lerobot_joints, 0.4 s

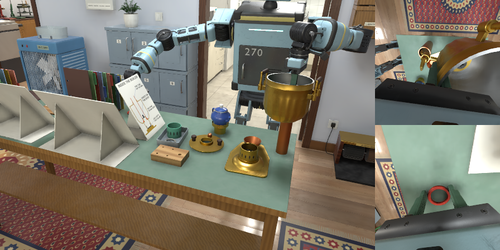R joints 71 75 -94 63 99 -57 64, 365 -661 817, 1 -1 -100, 98 20 1, 54. L joints 105 29 -84 77 92 -98 -54, 548 179 1113, 1 0 -100, 98 -21 1, 5. Torso joints 504. Base. Camera 1661 178 1458, -84 -33 -44, -37 93 0
{"right_j1.pos": 71.0, "right_j2.pos": 74.6, "right_j3.pos": -93.9, "right_j4.pos": 62.5, "right_j5.pos": 98.5, "right_j6.pos": -56.8, "right_j7.pos": 64.1, "right_grip.pos": 49, "left_j1.pos": 105.4, "left_j2.pos": 28.8, "left_j3.pos": -84.2, "left_j4.pos": 76.7, "left_j5.pos": 91.8, "left_j6.pos": -98.2, "left_j7.pos": -54.0, "left_grip.pos": 4, "t1.pos": 504.2, "forward.pos": 0.0, "left.pos": 0.0, "turn_left.pos": 0.0}

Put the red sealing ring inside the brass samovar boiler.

{"right_j1.pos": 73.5, "right_j2.pos": 78.9, "right_j3.pos": -92.9, "right_j4.pos": 70.6, "right_j5.pos": 94.9, "right_j6.pos": -60.0, "right_j7.pos": 67.2, "right_grip.pos": 44, "left_j1.pos": 105.6, "left_j2.pos": 29.6, "left_j3.pos": -84.0, "left_j4.pos": 78.4, "left_j5.pos": 91.1, "left_j6.pos": -97.3, "left_j7.pos": -53.3, "left_grip.pos": 0, "t1.pos": 504.9, "forward.pos": 0.2, "left.pos": -0.1, "turn_left.pos": 0.0}
